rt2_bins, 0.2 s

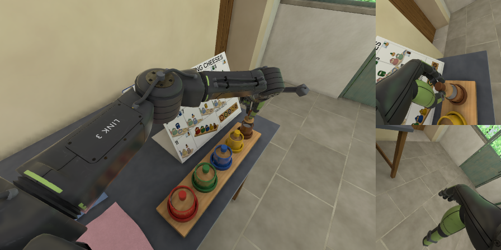R 157 -569 190, 0 0 -100, 100 0 0, 96, tips 15 -12 123, 21 106 124, 4 106 125, -13 107 122, -28 104 102. L 649 -52 136, 0 0 -100, -98 -17 0, 15, tips 14 -32 123, 24 -62 125, 6 -61 125, -10 -42 56, -22 -41 51. Base. Head 18 45. Camera 98 22 572, 67 22 -71, 31 -95 0

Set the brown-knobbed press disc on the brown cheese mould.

0 128 128 128 128 128 128 0 128 128 128 128 128 128 128 128 128 128 128 128 128 128 128 128 128 126 128 128 128 253 128 128 128 128 128 128 128 128 128 128 128 128 128 128 128 128 128 128 128 128
